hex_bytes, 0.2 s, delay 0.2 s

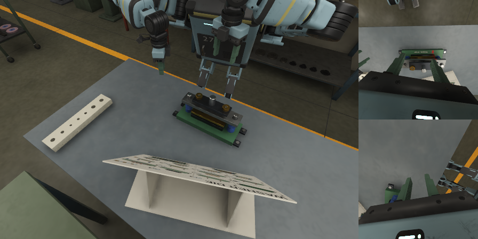R -90 518 696, 0 100 0, 6 0 100, 33. L 159 386 592, -1 100 0, 68 0 -73, 66. Base. Camera 650, -1 79 61, 100 2 0

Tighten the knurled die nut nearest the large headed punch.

done
